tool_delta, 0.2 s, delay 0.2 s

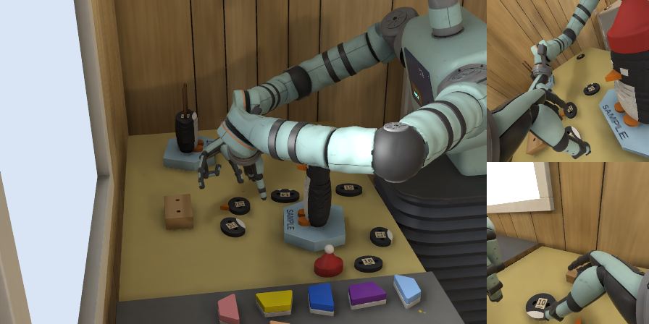R -67 717 1327, 19 67 -72, -97 1 -25, 50, tips 12 -3 105, 13 82 105, 6 37 62. L 13 685 1246, 21 98 5, 23 0 -97, 44, tips 13 0 104, 13 -77 105, 5 -36 62. Base. Camera 805, -1 45 89, 100 2 0

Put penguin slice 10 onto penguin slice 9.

R493492577498500501499t500500500m500500499 L524516481516525456500t500499500i500500500m500500500 B500500500
